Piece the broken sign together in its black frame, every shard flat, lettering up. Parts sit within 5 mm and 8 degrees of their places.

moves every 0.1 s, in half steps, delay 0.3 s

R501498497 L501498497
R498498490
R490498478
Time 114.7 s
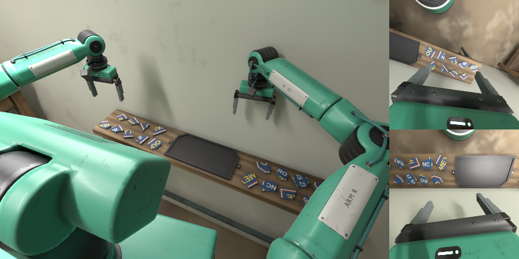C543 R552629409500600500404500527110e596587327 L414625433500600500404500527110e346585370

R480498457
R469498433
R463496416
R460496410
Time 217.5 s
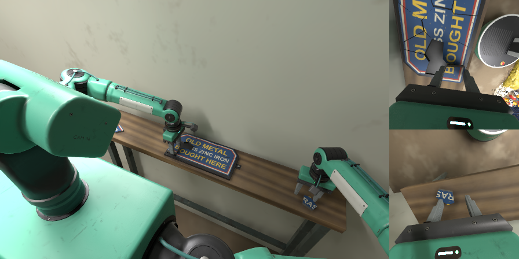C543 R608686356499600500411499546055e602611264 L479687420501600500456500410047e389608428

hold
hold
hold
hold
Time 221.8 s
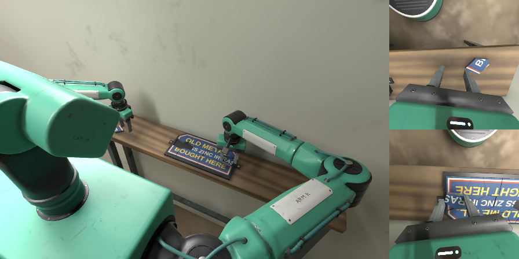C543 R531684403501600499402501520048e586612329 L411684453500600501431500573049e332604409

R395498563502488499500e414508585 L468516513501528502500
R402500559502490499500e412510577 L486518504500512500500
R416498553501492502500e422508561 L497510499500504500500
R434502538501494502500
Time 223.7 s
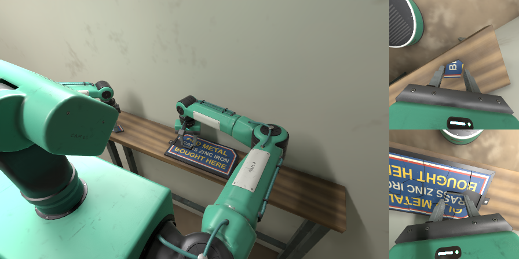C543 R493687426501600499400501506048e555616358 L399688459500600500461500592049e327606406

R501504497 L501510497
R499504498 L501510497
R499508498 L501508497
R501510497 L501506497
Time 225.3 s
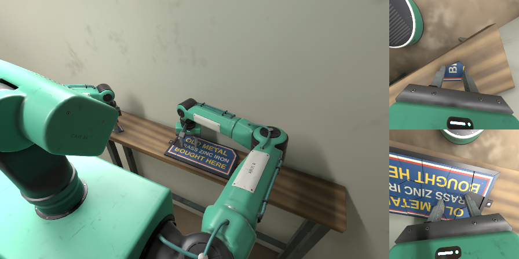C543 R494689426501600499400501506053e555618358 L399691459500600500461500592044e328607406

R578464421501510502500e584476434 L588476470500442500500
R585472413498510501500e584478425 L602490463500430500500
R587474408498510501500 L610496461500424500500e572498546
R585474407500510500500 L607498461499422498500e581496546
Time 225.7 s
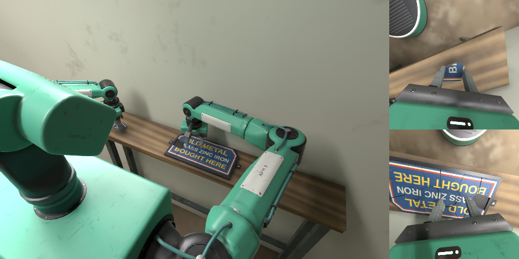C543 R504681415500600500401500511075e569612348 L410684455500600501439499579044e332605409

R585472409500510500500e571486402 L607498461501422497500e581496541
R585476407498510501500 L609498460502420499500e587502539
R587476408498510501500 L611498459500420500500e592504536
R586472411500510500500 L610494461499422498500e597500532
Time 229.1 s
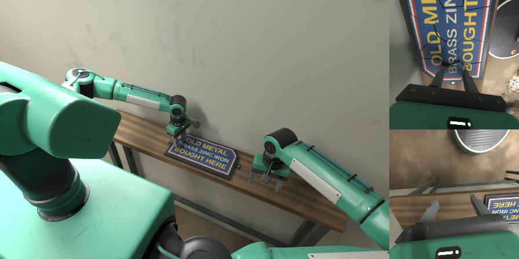C543 R561667357500600500406500534080e603606274 L483689431500600501439501421044e393608428

L497498499500500500505
hold
L495488498500502500500
L490472498500504500500
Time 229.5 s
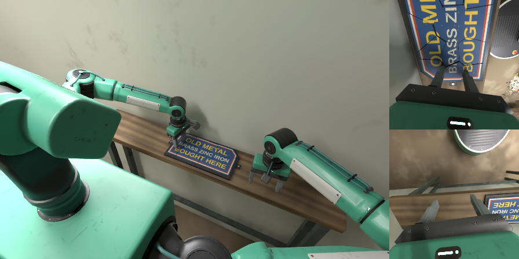C543 R561667357500600500406500534080e603606274 L483690431500600501439501421054e394609428

L466456494500522500500e467474500
L431448486500544500531e433468498
L403448482500562500500e406466493
L389454479500570500500
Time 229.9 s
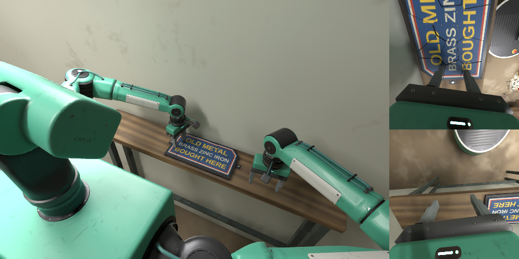C543 R561667357500600500406500534080e603606274 L482686431500600501436501423049e390606428

L387458480498574501500
L389458479498574501500
R497498499 L391460480498572501500
L396462480499568503500e401488463
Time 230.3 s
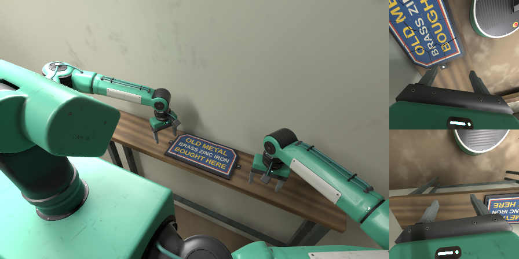C543 R561667357500600500406500534080e603605274 L462676427501600501409501459080e368600425

L410468483501560502500e416488462
L429476485500548500500
L451488490498532501500
L473500495499518503500
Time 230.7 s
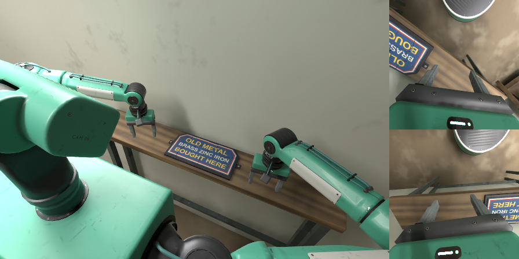C543 R561667357500600500406500534080e603605274 L442669423501600501400501503080e351598419

L489506496
L496502497500502500500
hold
L497498499500500500500
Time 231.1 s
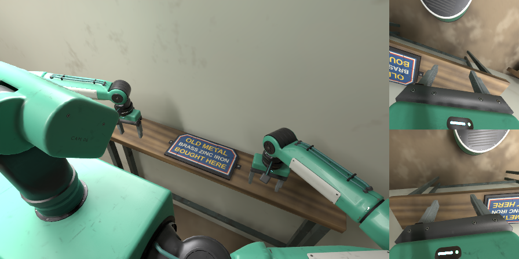C543 R561667357500600500406500534080e603606274 L431667421500600501404500529080e340598414

hold
L499498498
hold
hold
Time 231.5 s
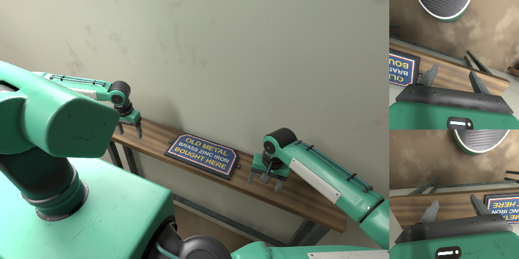C543 R561667357500600500406500534080e603606274 L431667421500600501405500530080e339598413

hold
hold
hold
hold
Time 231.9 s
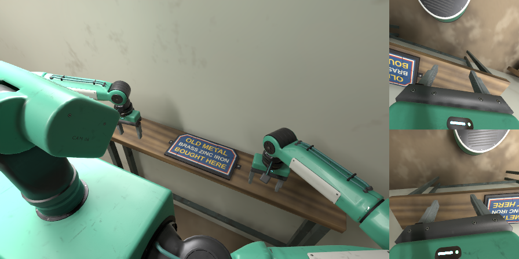C543 R561667357500600500406500534080e603606274 L431667421500600500404500530080e339598413

hold
hold
hold
hold
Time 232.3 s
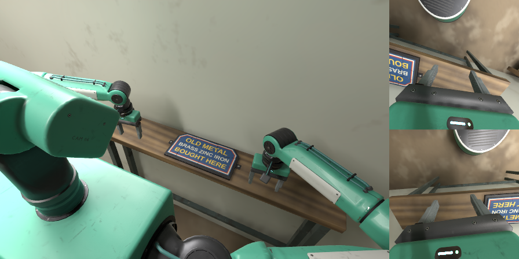C543 R561667357500600500406500534080e603606274 L431667421500600500404500530080e339598413

done
